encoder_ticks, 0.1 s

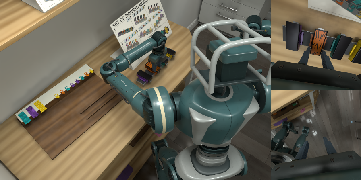R joints 147 67 -124 132 -62 93 30, 302 -262 1004, 0 0 -100, 49 -87 1, 50. L joints 79 31 -78 99 -99 98 107, 459 106 866, 1 1 -100, 65 -76 0, 37. Torso joints 307. Base. Camera -421 374 1876, 59 -9 -80, -20 -98 -3
3725,2812,642,3548,1345,3101,2386,50,2951,2398,1162,3177,926,3165,3270,37,307,0,0,2048

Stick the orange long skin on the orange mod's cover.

3725,2812,642,3548,1345,3101,2386,50,2951,2398,1162,3177,927,3165,3270,46,307,0,0,2048
